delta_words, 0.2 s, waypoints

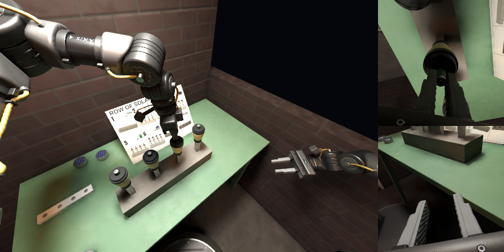R 391 562 302, -95 32 5, 2 -8 100, 35. L -54 388 341, 13 99 5, -14 -3 99, 13. Base. Camera 660, 0 71 70, 100 0 0

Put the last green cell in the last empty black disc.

R right 0 L down 6 near 1 tipnear 1 tipleft 1 close 12 B500500500
